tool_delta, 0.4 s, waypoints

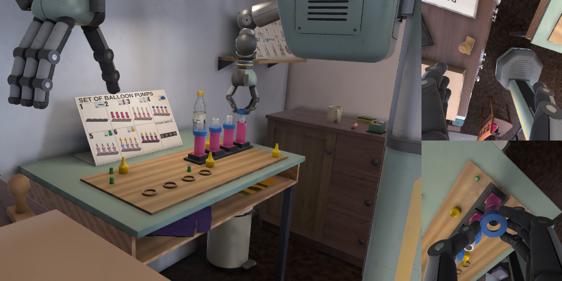R 127 242 1357, 0 100 0, 100 0 5, 36, tips 0 -25 144, 23 19 145, 0 29 147, -23 19 145. L -185 75 519, 0 100 0, 47 0 88, 126, tips 0 76 145, 23 -74 147, 0 -74 147, -23 -74 147. Base. Camera 398, 1 26 96, 100 -5 0

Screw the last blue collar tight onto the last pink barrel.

R500500524500500500485t500511497i500498499m500486496r500498499 L500500500 B500500500
